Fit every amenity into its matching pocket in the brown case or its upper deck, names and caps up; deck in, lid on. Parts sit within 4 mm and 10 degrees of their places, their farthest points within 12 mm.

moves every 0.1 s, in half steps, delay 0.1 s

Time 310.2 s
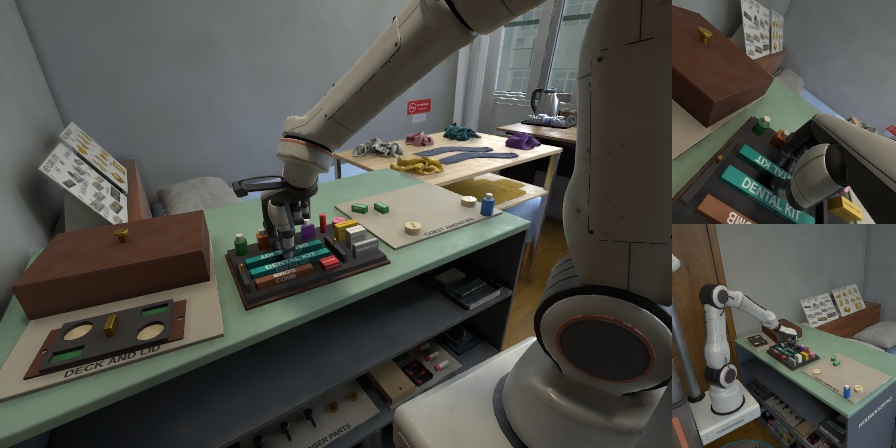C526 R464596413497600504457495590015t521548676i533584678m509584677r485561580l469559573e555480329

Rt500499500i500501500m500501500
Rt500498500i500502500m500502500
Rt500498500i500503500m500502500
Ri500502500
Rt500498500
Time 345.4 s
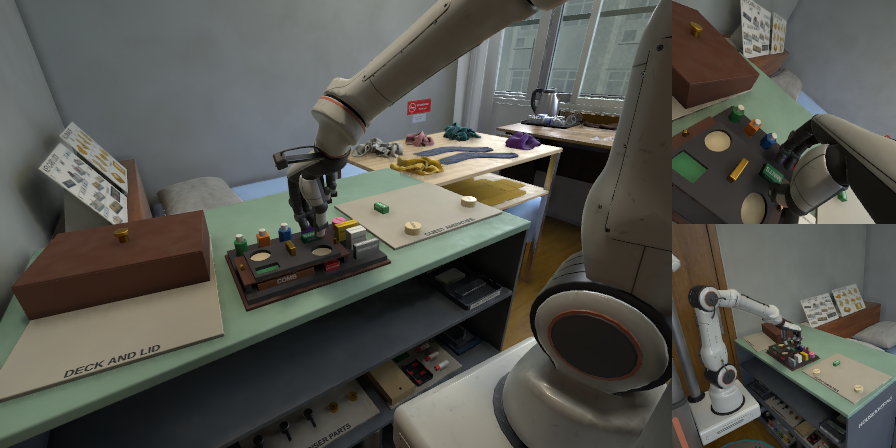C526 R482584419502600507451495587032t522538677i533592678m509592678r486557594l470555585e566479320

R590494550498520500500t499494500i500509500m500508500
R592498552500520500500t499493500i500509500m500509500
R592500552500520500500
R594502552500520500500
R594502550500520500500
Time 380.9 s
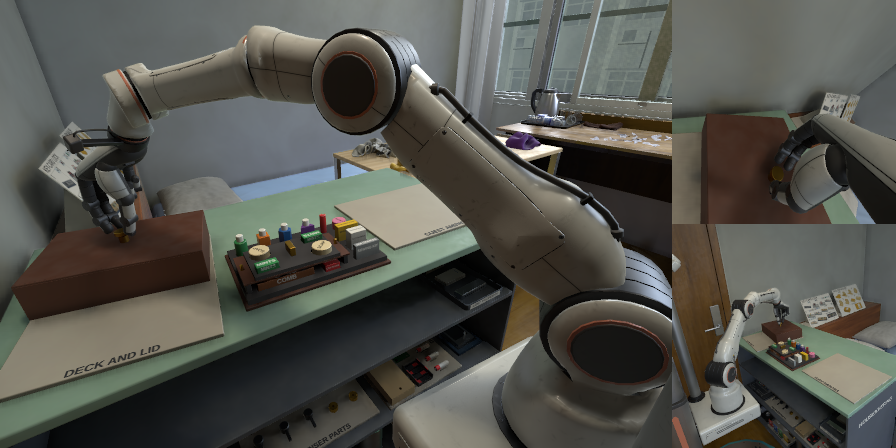C526 R380576410496600502410495544026t521543677i534592679m509590678r486557594l469555584e507510351

Rt500505500i500493500m500494500
R502500500t500500499i500494500m500494500
Rt500504499i499497499m500498499
Rt501512496i499495497m500496497r500501497l501501498
Rt502521494i498493497m499494496r500500496l501501496
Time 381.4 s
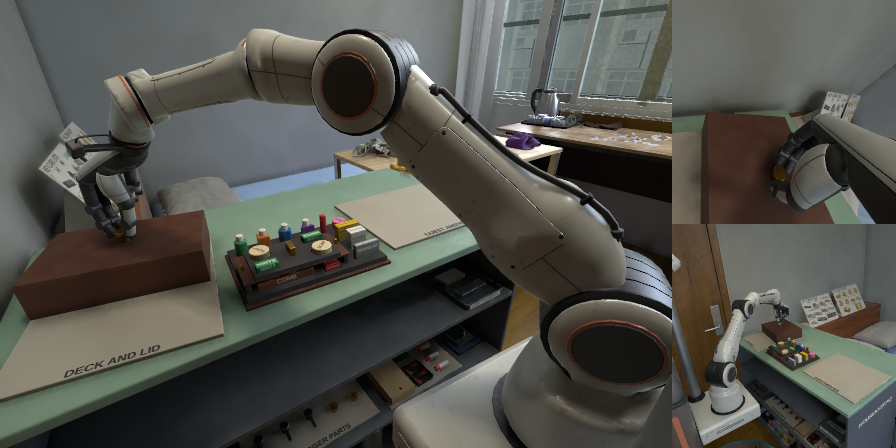C526 R380577410496600502410495544019t521544677i534586679m509584678r486557594l469555584e507510351

Rt502522493i498491497m499492496r500500496
Ri498490497r500500496l501501496
Rr500500496l501501497
Rr500500496l501501497
R504496498r500501496l500501497
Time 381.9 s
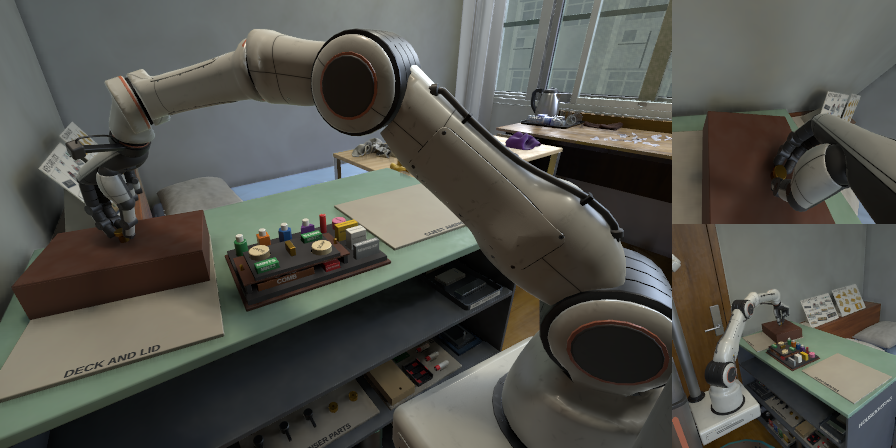C526 R380577410496600502410495544017t521547676i534587678m508585677r486557587l470557578e507510351

hold
R504492498r500501496l500501497
R502470500
R506442499r499501496l500501497
R524420501
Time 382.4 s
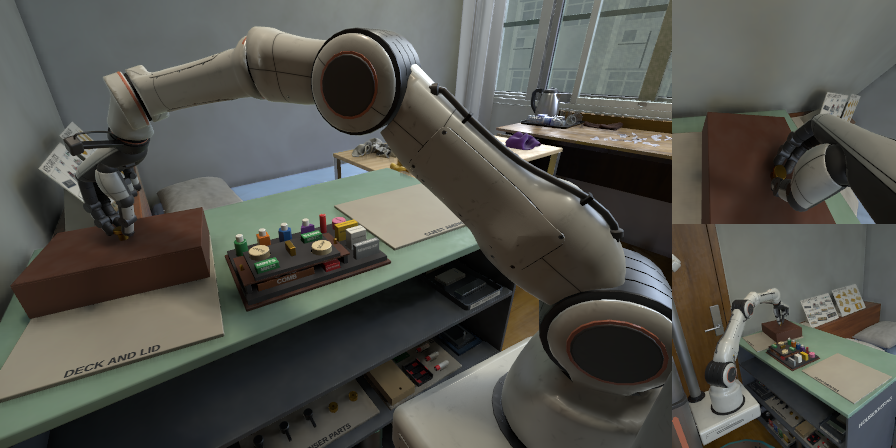C526 R380574409496600502410495544017t521547676i534587678m508585677r486558582l470558574e507510351

R549416503500498500500
R575432504i498489497r500502499
R595456505500496500500
R605476506
R607486506500496498500
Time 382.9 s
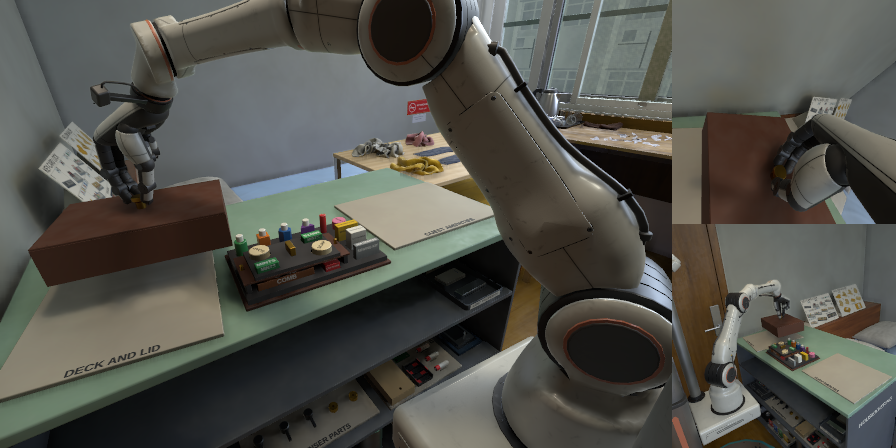C526 R398558411495600503409494542017t521547676i534587678m508585677r486560580l469559573e520498347

R607492504500496498500
R607494506500496498500
R607494506498496498500
R607494506498494498500
R607494506
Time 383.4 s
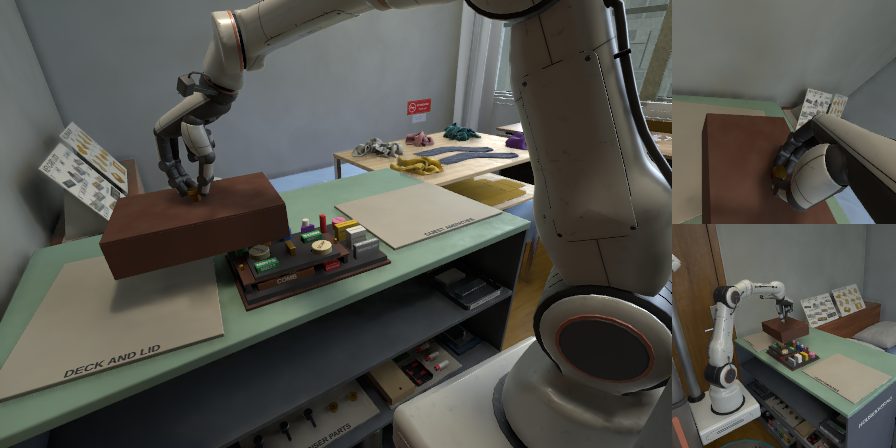C526 R426557412494600503408494538017t521547676i534587678m508585677r486560580l469559573e541485339

R607494506500496496500
R609494506500496496500
R609494506500496498500
R605494506498496498500
R601496505498496496500
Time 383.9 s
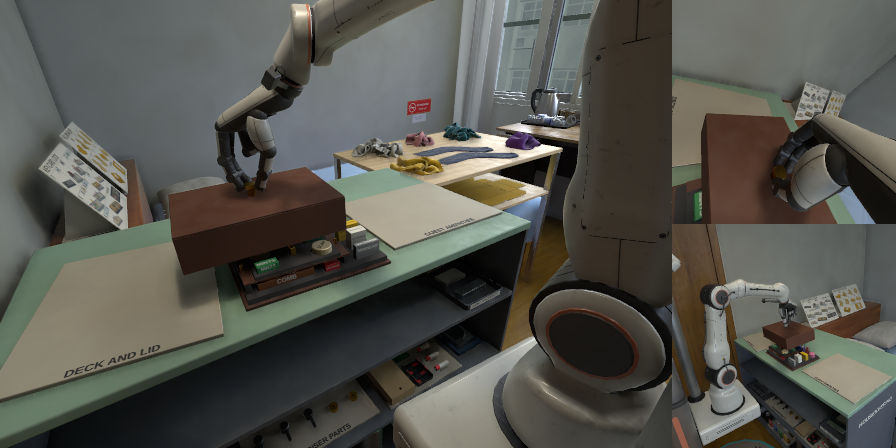C526 R455556414494600504406493535017t521547676i534586678m508585677r486560580l469559573e557480330

R591498504500496496500
R577502503500496498500
R555510504
R535518504
R516514500
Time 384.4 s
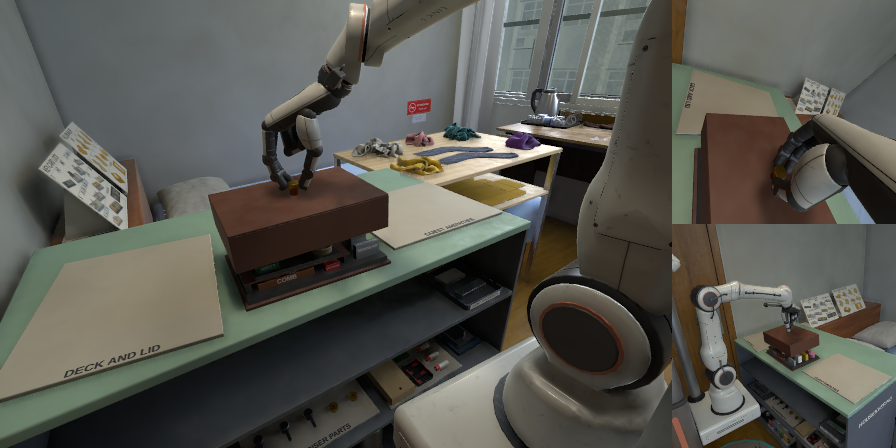C526 R474558415494600504406493532017t521547676i534586678m508585677r486560580l469559573e565479322

R506504499
hold
hold
R502498500498500502500
R502502500496500504500
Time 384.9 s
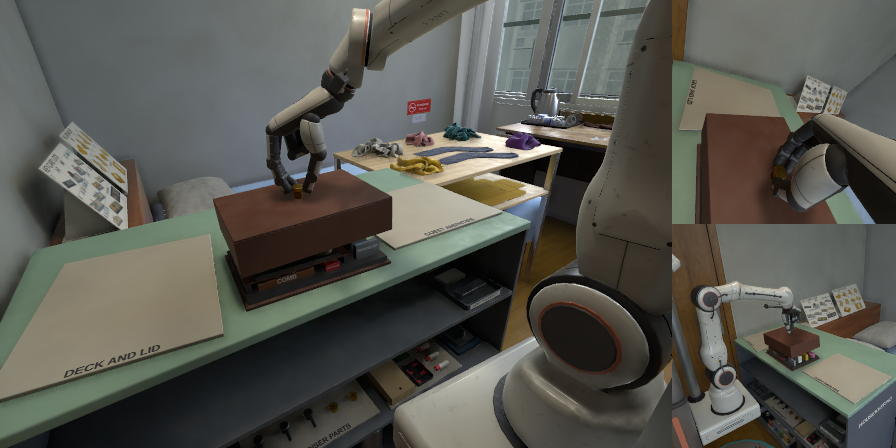C526 R475560415495600503405495532017t521547676i534586678m508585677r486560580l469559573e565479322

R504516500
R504530500
R502538500
R502540500t503519495i498488496m500492497r499501499
R502540498
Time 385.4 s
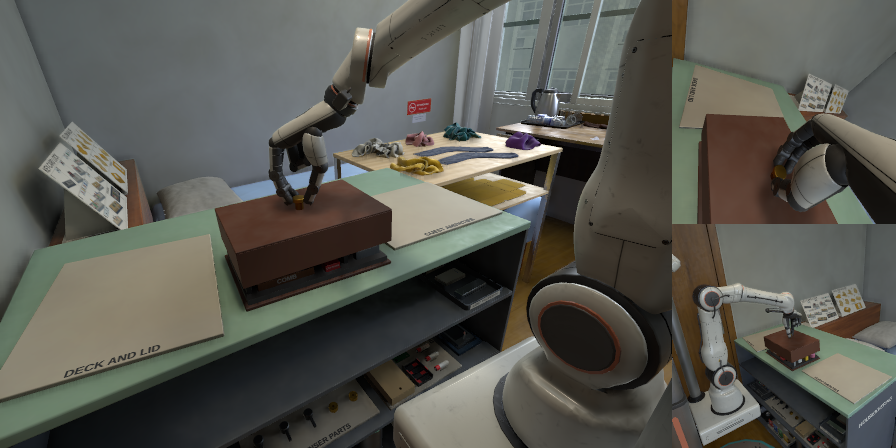C526 R475567416494600501406494532017t521547676i534586678m508585677r486560580l469559573e564479324

R502536498
R502520500
hold
hold
hold
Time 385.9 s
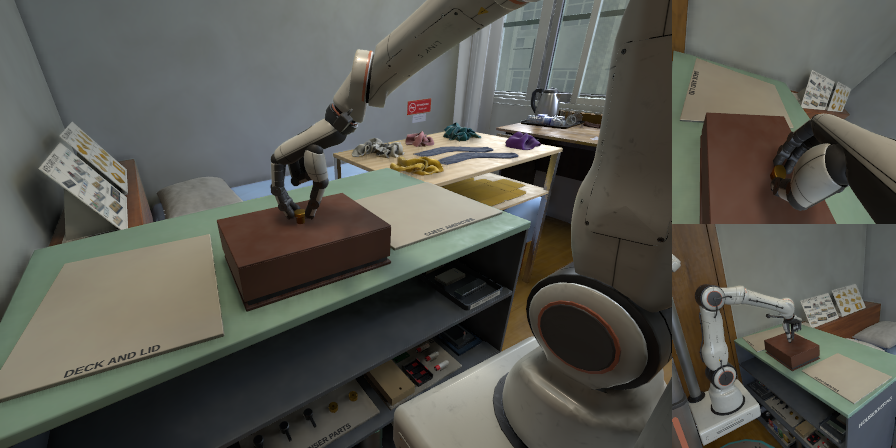C526 R475574416494600501406494532017t521547677i534586678m509585678r485561579l469559572e563479326

R502498500500502498500
R500502500
R500508500
R502512500
R502512498
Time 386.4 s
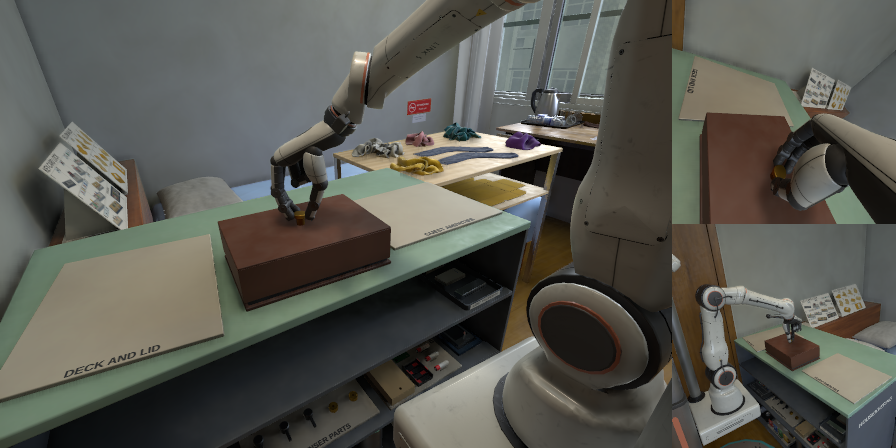C526 R475575416495600501406495533017t521547677i534586678m509585678r485561579l469559572e563479326

R502510498
hold
R502500500
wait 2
R502500500t502514496i498491497m500494498
Rt501505499i499497499m500498499
Rt500499500i500501500m500501500
Rt500499500i500501500m500501500
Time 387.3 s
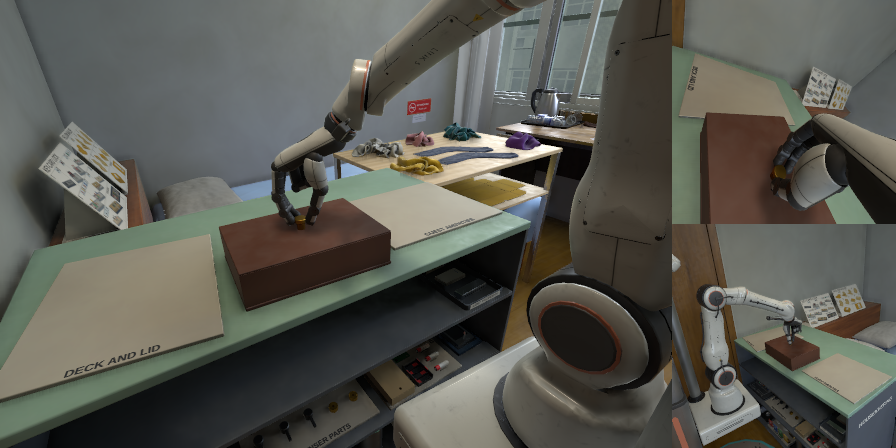C526 R475578416495600501406494533018t521546677i534587678m509586678r485561579l469559572e562479327

Rt500498500i500502500m500502500
R502500498t500498500i500502500m500502500
Rt500494500i500505500m500506500r500499502l500499502
Ri500506500m500507500l500499504
Ri499504500m500505500r500497508l500498504
Ri499501500r500498506l501498508
R502492500t501498500i500501500m500502500
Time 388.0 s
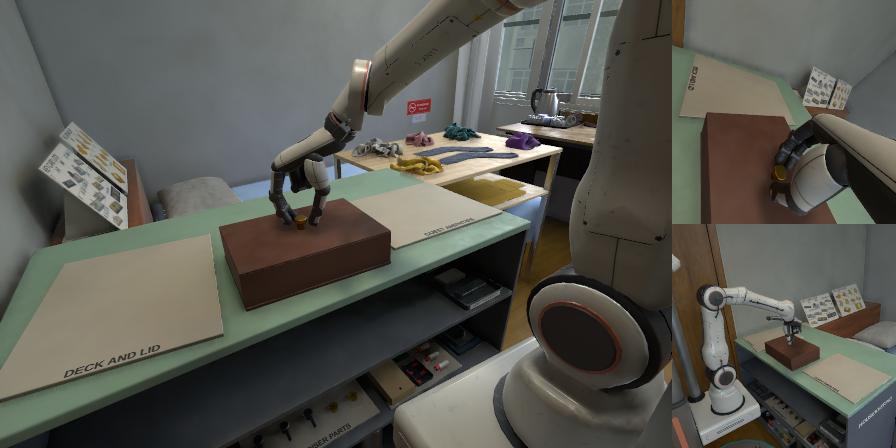C526 R475578416495600501406494533033t521540677i534594679m509593678r485559583l468558576e562479327

R504470500t501492500i500506500m500507500r500500503l501499506
R506446497t500487500i500512500m500513500r500500503
R509426491i500511500r500500503l501500502
R514418484t500493500r500500503l501500502
R522414477r500500503
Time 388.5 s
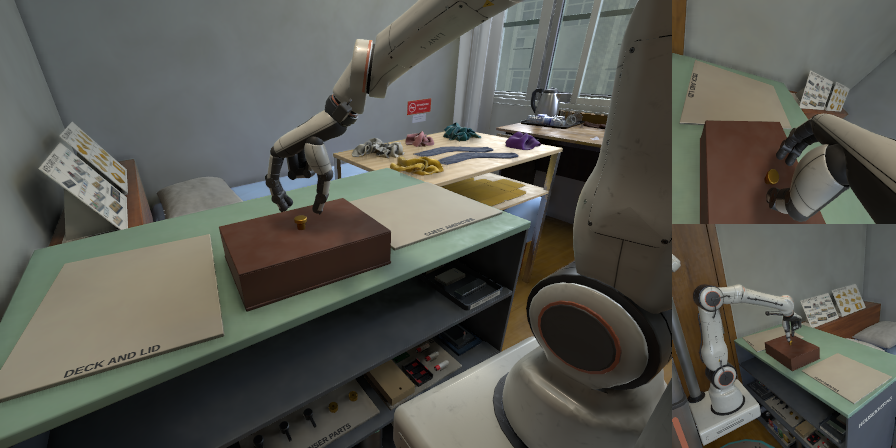C526 R476568415494600501406494533055t521528677i534605679m509605678r486558590l469556584e564479323

R525422473
R525434473r500499502
R522448477
R513472489
hold
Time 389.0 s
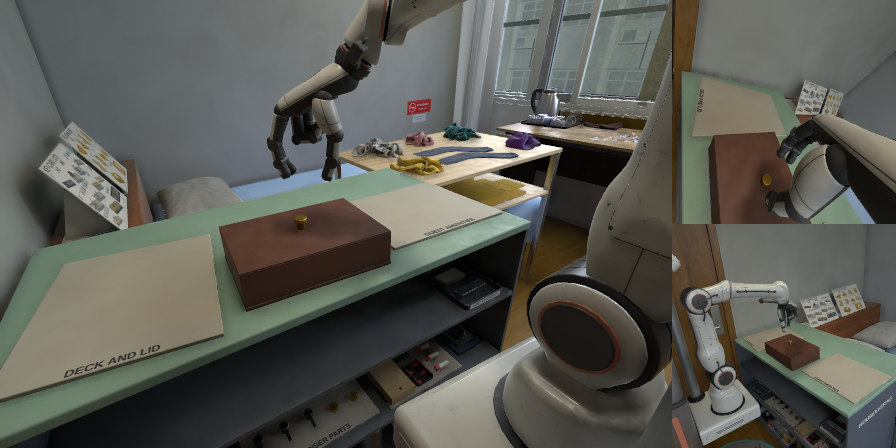C526 R482549408494600502406494533059t521526677i534607679m509607678r486557594l470556585e571479313

hold
hold
hold
hold
hold
